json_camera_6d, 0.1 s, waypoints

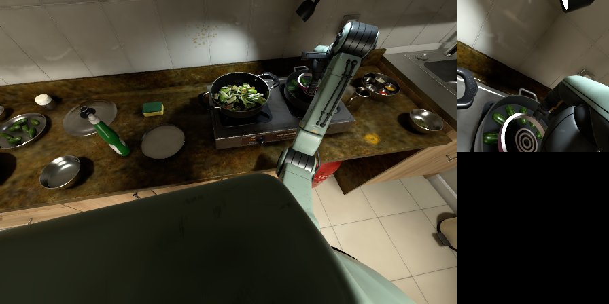R 318 -282 686, 5 42 91, 20 -89 40, 53, tips 20 6 148, 20 103 150, 8 53 80, -13 50 71. Base. Head 76 58. Camera 1526, 0 -53 -85
{"arm": {"position": [0.318, -0.282, 0.686], "rotation": [-0.979, -0.163, 0.125, 0.201, -0.894, 0.402], "gripper": 0.053, "thumb": [0.020, 0.006, 0.148], "index": [0.020, 0.103, 0.150], "middle": [0.008, 0.053, 0.080], "ring": [-0.013, 0.050, 0.071]}, "base": [0.000, 0.000, 0.000], "head": [1.328, 1.012]}

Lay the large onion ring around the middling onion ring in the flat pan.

{"arm": {"position": [0.351, -0.303, 0.719], "rotation": [-0.989, -0.120, 0.087, 0.147, -0.869, 0.473], "gripper": 0.038, "thumb": [0.019, 0.009, 0.150], "index": [0.020, 0.100, 0.151], "middle": [0.008, 0.053, 0.081], "ring": [-0.013, 0.050, 0.071]}, "base": [0.000, 0.000, 0.001], "head": [1.323, 1.002]}
